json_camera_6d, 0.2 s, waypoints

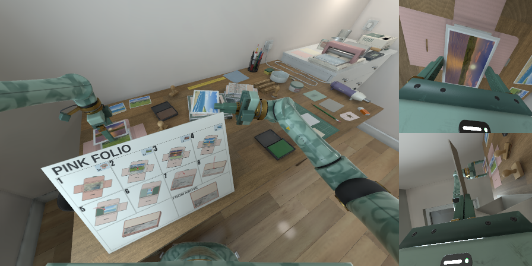R 62 -87 454, -100 -6 6, 0 64 77, 1. L -393 -11 586, 0 64 77, -46 -68 57, 96. Base. Head 0 50. Camera 514, 0 -64 -77
{"right": {"position": [0.062, -0.087, 0.454], "rotation": [0.080, -0.764, 0.640, 0.005, 0.642, 0.767], "gripper": 0.001}, "left": {"position": [-0.393, -0.011, 0.586], "rotation": [-0.887, 0.352, -0.299, -0.461, -0.683, 0.566], "gripper": 0.096}, "base": [0.000, 0.000, 0.000], "head": [-0.001, 0.873]}

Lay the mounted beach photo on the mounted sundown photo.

{"right": {"position": [0.062, -0.087, 0.453], "rotation": [0.080, -0.764, 0.640, 0.004, 0.642, 0.767], "gripper": 0.000}, "left": {"position": [-0.393, 0.002, 0.601], "rotation": [-0.888, 0.351, -0.298, -0.460, -0.684, 0.566], "gripper": 0.094}, "base": [0.000, 0.000, 0.000], "head": [-0.012, 0.875]}
